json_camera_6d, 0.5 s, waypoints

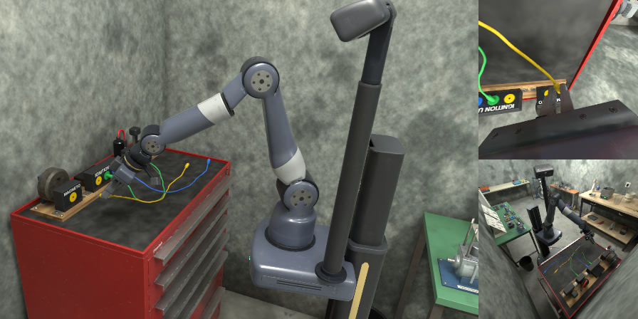R -388 97 1176, -67 68 29, 3 42 -91, 10. Base. Camera 695, 8 -91 -41
{"arm": {"position": [-0.388, 0.097, 1.176], "rotation": [0.738, 0.606, 0.298, 0.027, 0.415, -0.909], "gripper": 0.010}, "base": [0.000, 0.000, 0.000]}

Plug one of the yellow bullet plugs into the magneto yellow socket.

{"arm": {"position": [-0.423, 0.118, 1.200], "rotation": [0.687, 0.723, 0.070, -0.297, 0.368, -0.881], "gripper": 0.000}, "base": [0.000, 0.000, 0.000]}
